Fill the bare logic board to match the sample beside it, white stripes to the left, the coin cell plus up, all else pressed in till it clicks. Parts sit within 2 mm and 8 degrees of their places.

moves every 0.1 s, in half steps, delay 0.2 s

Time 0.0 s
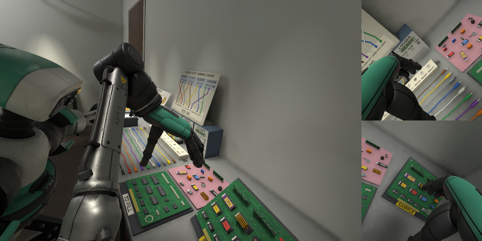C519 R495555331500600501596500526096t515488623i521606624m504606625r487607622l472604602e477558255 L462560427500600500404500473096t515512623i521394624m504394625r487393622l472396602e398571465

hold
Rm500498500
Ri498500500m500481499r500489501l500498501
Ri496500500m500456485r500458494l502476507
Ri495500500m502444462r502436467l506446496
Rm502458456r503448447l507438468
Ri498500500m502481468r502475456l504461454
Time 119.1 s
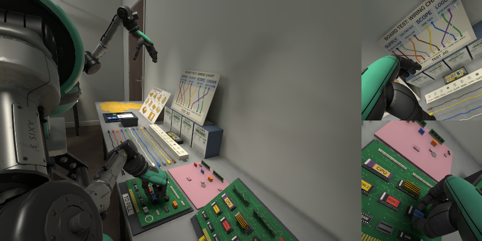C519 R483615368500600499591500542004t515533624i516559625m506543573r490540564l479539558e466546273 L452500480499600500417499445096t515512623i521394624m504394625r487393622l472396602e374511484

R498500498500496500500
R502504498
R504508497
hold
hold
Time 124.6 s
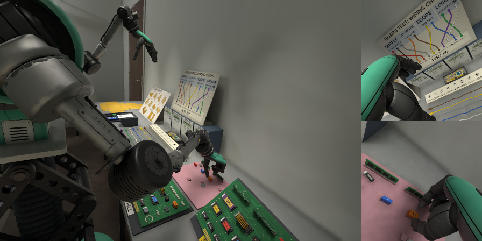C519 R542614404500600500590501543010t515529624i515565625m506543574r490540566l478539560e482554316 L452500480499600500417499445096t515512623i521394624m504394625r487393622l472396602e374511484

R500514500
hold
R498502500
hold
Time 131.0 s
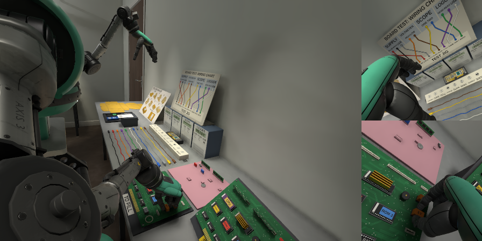C519 R496616358499600500591501543003t516534624i516559625m507545563r490542556l478542551e469535267 L452500481499600500417499445096t515512623i521394624m504394625r487393622l472396602e374511484

R503476504
R511468516t500499500m500500502r500499502l500499501
R522462532i499501500m500500504r500499506l501497503
R537468556t499499500m500499504r500499505l500499504e517534535
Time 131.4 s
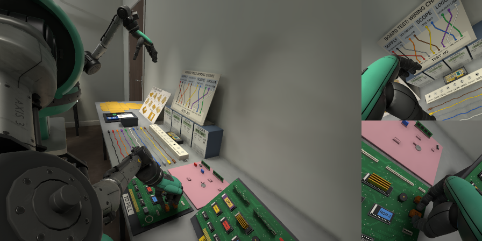C519 R496613358500600500590500543003t516534624i516559625m507545563r490542556l478542551e469534267 L452500480499600500417499445096t515512623i521394624m504394625r487393622l472396602e374511484

R551478574i499502500m500499507l500499503
R559486585m500500504r500500502l501500506
R560492588m499501504r500500502
R560496588m499500502
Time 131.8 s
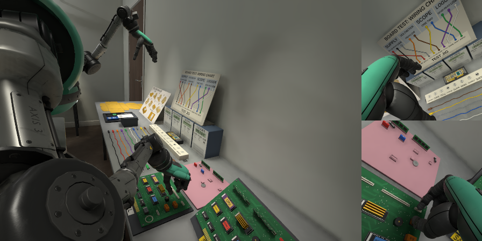C519 R504607371499600500590501543004t515533624i516561625m507544569r490541561l478540555e473544278 L452500480499600500417499445096t515512623i521394624m504394625r487393622l472396602e374511484

R561498588m500500502r500500502
R562498590502500498500m500500502r500500502
R562500590m500500502r500500502e525518597
R561504588e525508597
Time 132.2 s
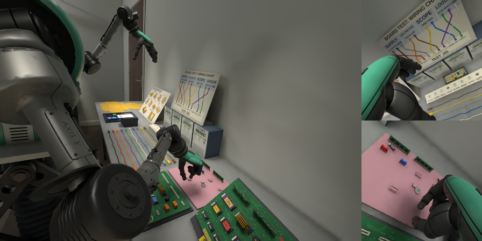C519 R517606390499600499590501543005t515533624i515562625m506544572r490541564l479540559e477554298 L452500480499600500417499445096t515512623i521394624m504394625r487393622l472396602e374511484

R561506586r500499501
R553510575
R544514561r500500501
R529522537
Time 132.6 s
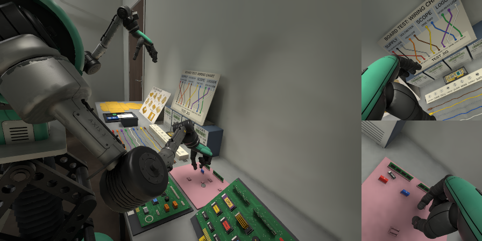C519 R528606407499600499590501543005t515533624i515562625m506544574r490541565l479540559e481555314 L452500481499600500417499445096t515512623i521394624m504394625r487393622l472396602e374511484

R516526517
R505518505
hold
R500502498
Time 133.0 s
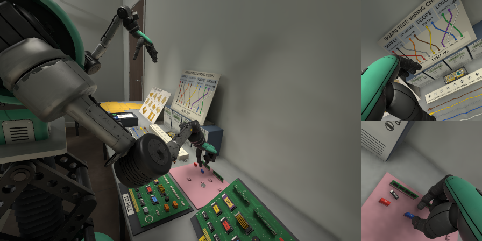C519 R534611417500600500590501543005t515533624i515562625m506544574r490540566l479540559e481554326 L452500481499600500417499445096t515512623i521394624m504394625r487393622l472396602e374511484

hold
hold
hold
R500508500
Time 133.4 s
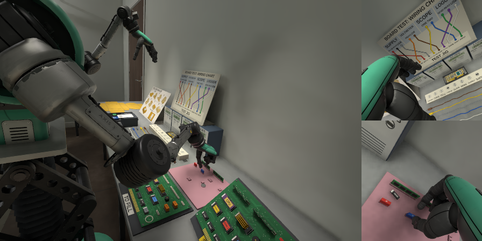C519 R534611417500600500590500543005t515533624i515562625m506544574r490540566l479540559e481555326 L452500481499600500417499445096t515512623i521394624m504394625r487393622l472396602e374511484

R502518500500498500500
R500524500
R500524498
R500518498
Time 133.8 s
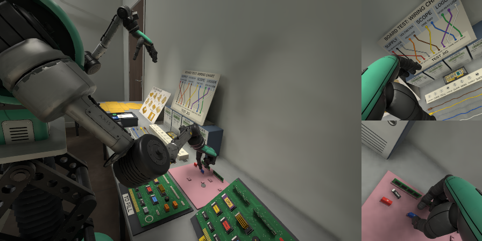C519 R535614417500600500590500544005t515533624i515562625m506544574r490540566l479540559e480555327 L452500480499600500417499445096t515512623i521394624m504394625r487393622l472396602e374511484

R500514498
hold
hold
hold
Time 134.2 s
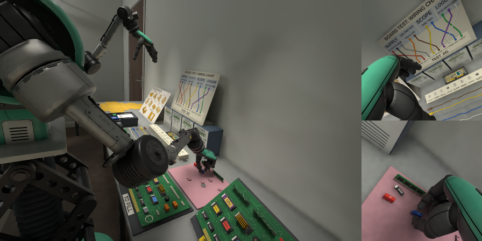C519 R534617417500600500590500544005t515533624i515562625m506544574r490540566l479540559e480556327 L452500480499600500417499445096t515512623i521394624m504394625r487393622l472396602e374511484

Rt500504500i500497500
hold
Rt500504500
Rt500504500i500497500
hold
Rt500504500i500497500
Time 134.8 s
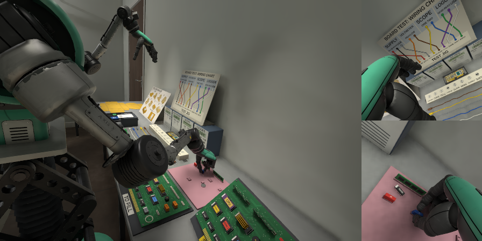C519 R534617417500600500590500544000t515537624i516559625m506544574r490540566l479540559e479556327 L452500481499600500417499445096t515512623i521394624m504394625r487393622l472396602e374511484

Rt500504500i500497500
Rt500500499i500501500
Rt501504498i501496498r500500499
Rt501509496i502491496m500500497r500500497l500500497
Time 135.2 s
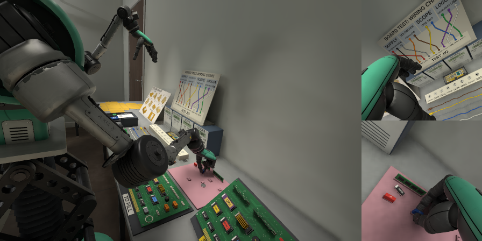C519 R534617417500600500590500544000t515539625i516557626m506544574r490540566l479540559e479556327 L452500480499600500417499445096t515512623i521394624m504394625r487393622l472396602e374511484

Rt501512496i502488496
Rm500500497r500500497
R500494500i501490497m500500497r500500497l501500498
R500486500m500500497l501501498
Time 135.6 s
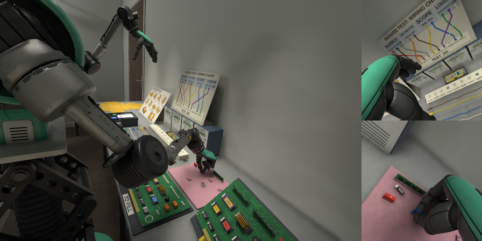C519 R534617417500600500590500544000t515540624i517556625m506544571r490540563l479540557e479556327 L452500480499600500417499445096t515512623i521394624m504394625r487393622l472396602e374511484

R497472494m500500497r500500497l501501498
R489460486m500500497r500500497l500500498
R473458466502500498500e506496448
R455464443m500500497r500501497l500500498
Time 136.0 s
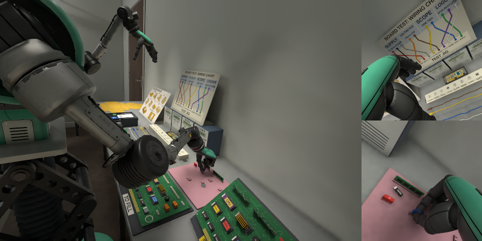C519 R534614417500600500590500544000t515540624i516556625m506544568r490540561l479540555e480555326 L452500481499600500417499445096t515512623i521394624m504394625r487393622l472396602e374511484

R441474426500500498500
R433484415500500498500m500500497l500501498
R432490411
R430496411502500498500m500501498r500501499l500501499
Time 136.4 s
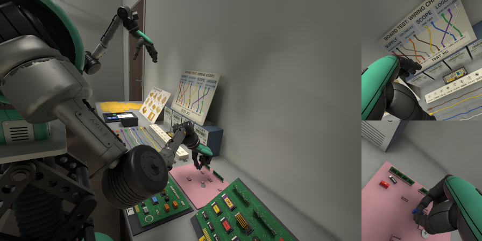C519 R524607404502600501590497544000t515540624i516556625m506544565r490541557l479540552e478555306 L452500480499600499417499445096t515512623i521394624m504394625r487393622l472396602e374511484

R430498411e477470402
R430500411500502498500e478458406
R430502409r499501499
R428502410500500498500
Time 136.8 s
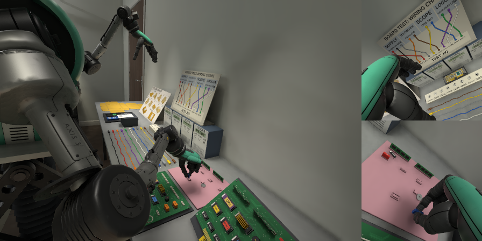C519 R511606385505600503590495543000t515540624i516556625m506545563r490542556l478541551e474549285 L452500481499600499417499445096t515512623i521394624m504394625r487393622l472396602e374511484

R430506411
R433510415500500498500
R441516426
R454526441500500500500
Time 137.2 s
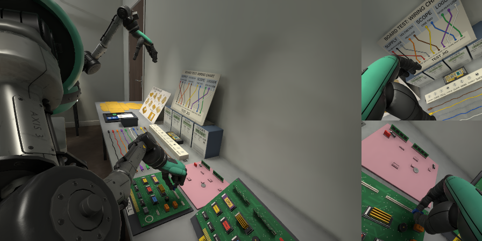C519 R498606368506600503590493543000t515540624i516556625m506545563r490542556l478542551e470540272 L452500480499600499417499445096t515512623i521394624m504394625r487393622l472396602e374511484

R471530463
R484530481500500500500
R495522493
hold
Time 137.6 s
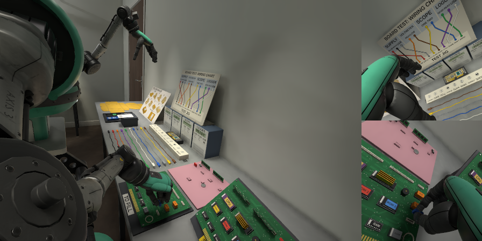C519 R488611355507600503590492542000t515540624i516556625m506545563r490542556l478542551e468530264 L452500480499600500417499445096t515512623i521394624m504394625r487393622l472396602e374511484

R500502500
hold
hold
R498500498501498496500
R495502497502496491500
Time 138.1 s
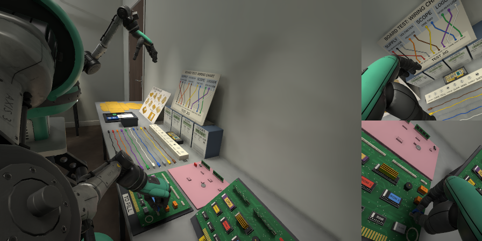C519 R488614354507600503590492542000t515540624i516556625m506545563r490542556l478542551e467531264 L452500480499600500417499445096t515512623i521394624m504394625r487393622l472396602e374511484

R499508496503498493500
R506510497
R504510499
R502508500
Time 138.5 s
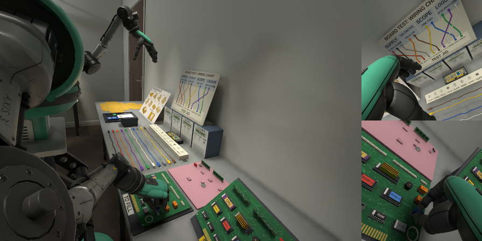C519 R488615354511599505589488543000t515540624i516556625m506545563r490542556l478542551e466532264 L452500480499600500417499445096t515512623i521394624m504394625r487393622l472396602e374511484

R500508500
R500508500
hold
hold
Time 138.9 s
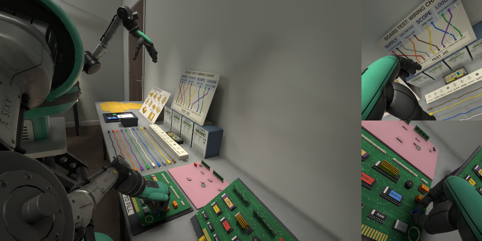C519 R488616354511599505589488543000t515540624i516555625m506545563r490542556l478542551e466533264 L452500480499600500417499445096t515512623i521394624m504394625r487393622l472396602e374511484

hold
R500502500t502508497i501493497
R500500500t501503499i501497499
R502500500t500499500i500501500
R502498500t500499500i500501500
R502496502t500498500i500502500
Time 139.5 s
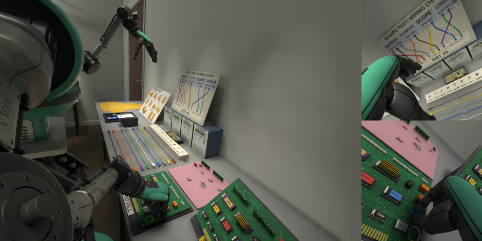C519 R488616354511599505589488543000t515539624i516556625m506545563r490542556l478542551e466532264 L452500480499600500417499445096t515512623i521394624m504394625r487393622l472396602e374511484

R502494502t500498500i500503500
R500488502
R500480500i499501500
R501468504498500502500
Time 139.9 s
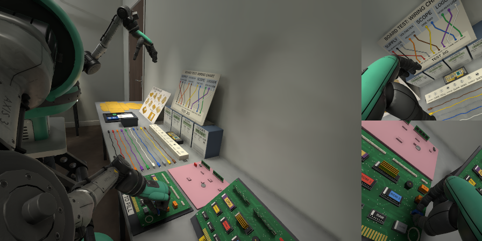C519 R488616354511599505589488543000t515537624i516558625m506545563r490542556l478542551e466532264 L452500481499600500417499445096t515512623i521394624m504394625r487393622l472396602e374511484

R498458511497500507500t500498500m500500502r500498502l500499502
R492460532496502511500t500497500i500501500m500498507r500498506l500499503
R485472552494502513500m500499504r500500505l501497504e505548528
R483490558494502513500m500499507r500500503l501499505e499568539
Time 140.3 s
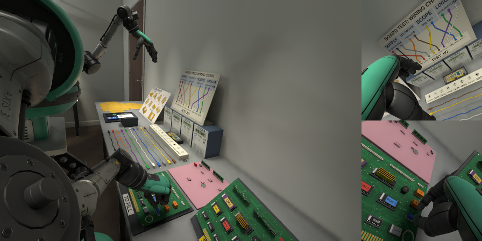C519 R488608356508600504590491543001t515535624i516559625m506545564r490541557l478541552e468530264 L452500480499600500417499445096t515512623i521394624m504394625r487393622l472396602e374511484

R485504552496502509500m500501504r500500502e495564540
R490516532r500500502l500500503e491544528
R495520515m500500502r500500502
R496516503m500500502r500500502l500500502
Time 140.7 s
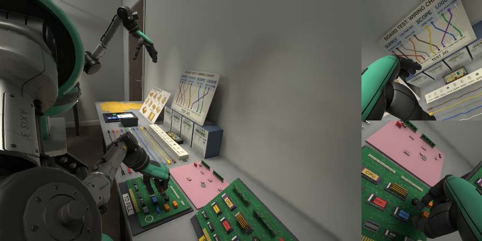C519 R484607367501600500591499542003t515533624i516560625m507544571r490541562l479539557e467543272 L452500481499600500417499445096t515512623i521394624m504394625r487393622l472396602e374511484

Ri499501501r500500502
Rm500500502r500500502l501500501
hold
Rt500501501i500497500r500499501
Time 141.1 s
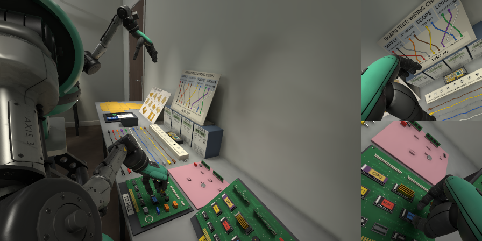C519 R484610367501600500591499542004t515534624i515561626m507544573r490541565l478539559e466544272 L452500480499600500417499445096t515512623i521394624m504394625r487393622l472396602e374511484

Rt500503501i501493500
Rt500504500
Rt500506500i501493500
Rt500506500i501494499
hold
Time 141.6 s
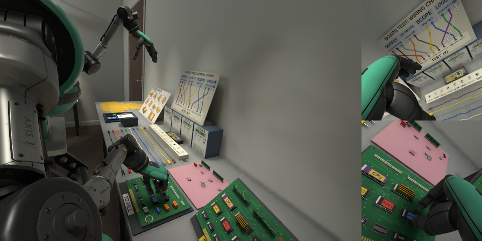C519 R484610367501600500591499542000t515536625i516556626m507544574r490540566l479539560e466544272 L452500480499600500417499445096t515512623i521394624m504394625r487393622l472396602e374511484

Rt500502499i500496499
Rt501509497i502490497m500500498r500500499l500500499
Rt501505498i501494498m500500497r500500497l500500497
Rm500500497
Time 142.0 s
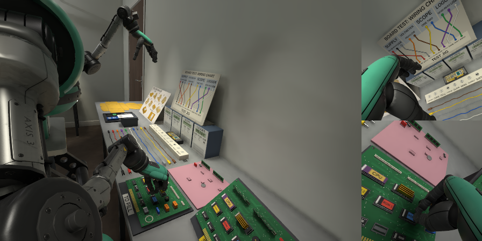C519 R484610367501600500591499542000t515540625i516552626m507544574r490540566l479539560e466544272 L452500481499600500417499445096t515512623i521394624m504394625r487393622l472396602e374511484

R500506500500498502500m500500497r500500497
R500512500m500500497r500501498l501501498
R502514500m500500497r500501498
R500514500
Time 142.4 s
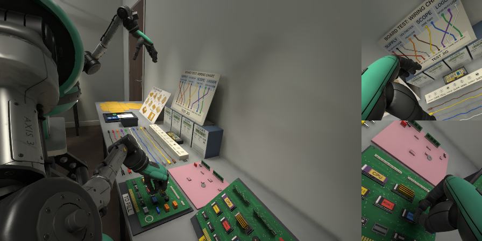C519 R484610367500600500590500543000t515540624i517551625m507544571r490540563l479539557e466544272 L452500480499600500417499445096t515512623i521394624m504394625r487393622l472396602e374511484

Ri501496499l500500499
hold
Rt500504498
hold
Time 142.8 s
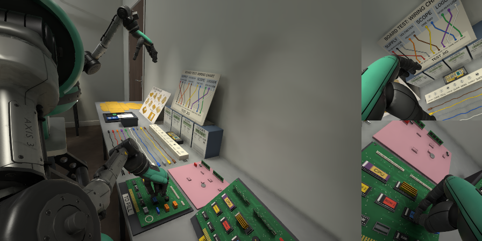C519 R484613368500600500590500543000t515540624i517552626m507544568r490541561l479540555e466545272 L452500480499600500417499445096t515512623i521394624m504394625r487393622l472396602e374511484

R500502498
R500506498498500500500
R498510498
R498512500t500504499
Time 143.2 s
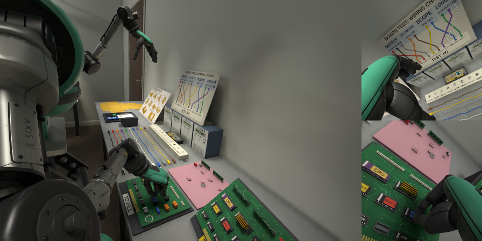C519 R484614367500600500590500543000t515540624i517551625m507544568r490541561l479540555e466545272 L452500480499600500417499445096t515512623i521394624m504394625r487393622l472396602e374511484

R498512500
R500510500
hold
R498506498t501507497i501493497
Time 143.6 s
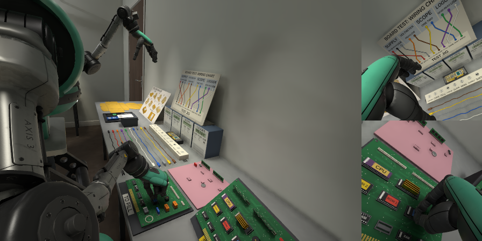C519 R484615367500600500590500543000t515539624i517551626m507544568r490541561l479540555e465546273 L452500480499600500417499445096t515512623i521394624m504394625r487393622l472396602e374511484

Rt501509497i501491497
R498502498t501510497i501490496
R498500498t502511497i502488496r500501499
R500500498t502512496i502487495m500500499
Rt502514495i502485494l500501499
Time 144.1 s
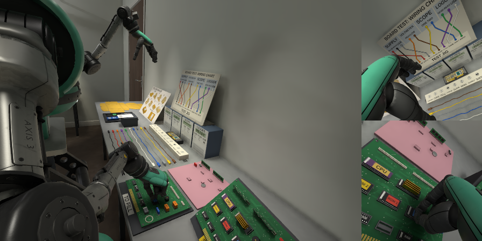C519 R484616368500600500590500543000t514541624i517551626m507544568r490541561l479540555e465546273 L452500481499600500417499445096t515512623i521394624m504394625r487393622l472396602e374511484

Ri502484494m500500498r500500499
Rt502516494i503483493r500500498l500501499
Rl500500499
R498498498t501510496i501490496m500500501r500500501l501499501
R498494500t501499499i498503499m500500505r500499504l500500502
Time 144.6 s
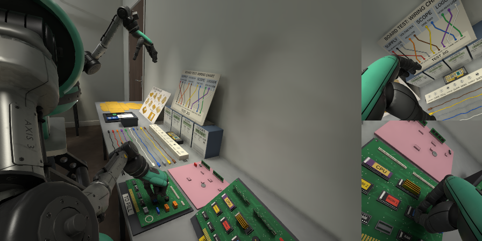C519 R484616367500600499590500543000t515540624i518550625m507544566r490541559l478541554e465546273 L452500481499600500417499445096t515512623i521394624m504394625r487393622l472396602e374511484

R498492500t500492500i497514501m500500506l501498504
R500490500t500490501i498511500m500500506
R502484502t500492501m500500504r500500502l501499503
R505476505r500500502l500500502
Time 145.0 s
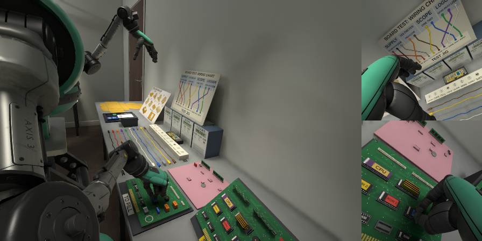C519 R484614367500600499590501543000t515537624i516557625m507544571r490540562l479540556e465545273 L452500481499600500417499445096t515512623i521394624m504394625r487393622l472396602e374511484

R516470519r500500502
R530468539r500500502l500500501
R546476562
R558484581
